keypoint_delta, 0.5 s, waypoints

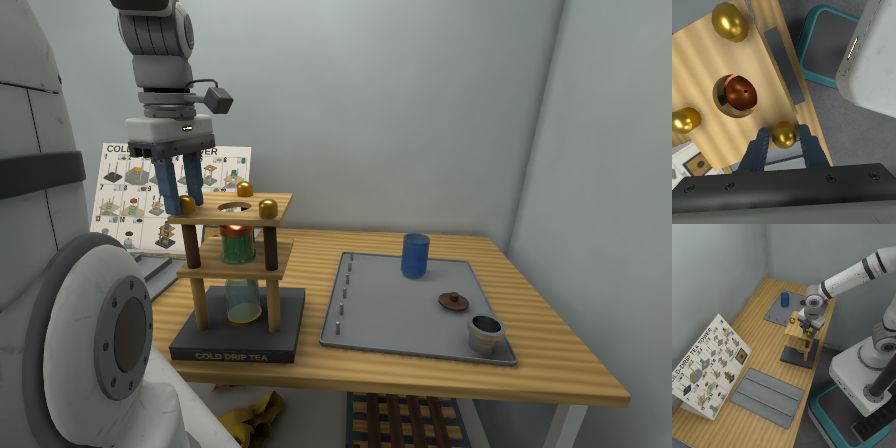R -222 157 482, 0 100 0, -33 1 -94, 37. Base. Camera 414, 1 37 93, 100 -2 0

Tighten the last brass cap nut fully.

R500500499442500487559500512 B499500500
